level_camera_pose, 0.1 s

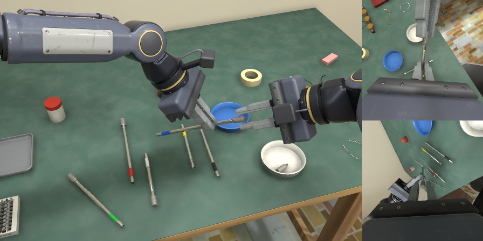R 113 482 493, -78 53 33, 25 75 -62, 19. L 46 518 519, 54 84 -4, -29 14 -95, 7. Camera 655, -1 70 71, 100 2 0
R528621373422553533525575438019 L511629380554584496471514405007

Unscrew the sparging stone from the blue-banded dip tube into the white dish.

R528620373422553533491543410019 L511629380554584496471514405000
